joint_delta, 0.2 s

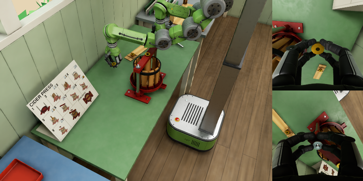R joints -49 -3 70 46 117 151 26, 378 148 287, -1 0 -100, -77 64 0, 2, tips 18 -12 128, 18 6 127, -18 18 131, -18 -18 131. L joints 24 29 22 55 130 134 -71, 573 420 219, 0 0 -100, 100 5 0, 7, tips 18 12 145, 18 -11 145, -18 -11 145, -18 11 145. Torso joints 803. Base. Camera -85 1401 1228, 31 -61 -73, -89 -45 0

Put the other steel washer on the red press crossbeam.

R500499501500500500500499t500500500i500500499m500490495r500510495 L500500500500499501499493t499491496i501513494m501512495r501488495 B500500500
